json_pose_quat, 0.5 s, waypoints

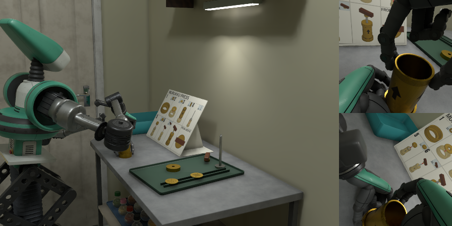R 413 -99 952, 0 0 -100, 86 51 0, 45, tips 15 17 124, 24 76 125, 6 77 125, -10 43 56, -22 42 51. L 415 -94 866, -15 -71 -68, -98 21 0, 39, tips 15 -9 124, 15 -82 125, 6 -45 63, -10 -43 56, -22 -42 51. Base. Camera -368 -1594 1424, 56 80 -21, 82 -57 0
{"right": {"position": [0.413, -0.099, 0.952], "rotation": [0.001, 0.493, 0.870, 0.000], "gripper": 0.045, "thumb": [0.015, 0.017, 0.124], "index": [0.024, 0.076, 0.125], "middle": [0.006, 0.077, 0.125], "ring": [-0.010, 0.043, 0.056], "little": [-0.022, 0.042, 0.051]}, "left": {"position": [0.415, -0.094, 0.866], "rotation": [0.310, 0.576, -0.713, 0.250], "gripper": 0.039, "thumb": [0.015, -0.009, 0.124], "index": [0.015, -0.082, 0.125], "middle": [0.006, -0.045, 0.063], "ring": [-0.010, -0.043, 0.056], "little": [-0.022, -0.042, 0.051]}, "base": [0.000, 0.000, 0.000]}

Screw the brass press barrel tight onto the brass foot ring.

{"right": {"position": [0.412, -0.098, 0.952], "rotation": [-0.001, 0.836, 0.548, -0.001], "gripper": 0.030, "thumb": [0.017, 0.036, 0.121], "index": [0.023, 0.067, 0.124], "middle": [0.006, 0.068, 0.123], "ring": [-0.010, 0.043, 0.055], "little": [-0.021, 0.041, 0.052]}, "left": {"position": [0.415, -0.094, 0.865], "gripper": 0.024, "thumb": [0.016, -0.033, 0.121], "index": [0.017, -0.060, 0.122], "middle": [0.006, -0.044, 0.063], "ring": [-0.011, -0.044, 0.055]}}
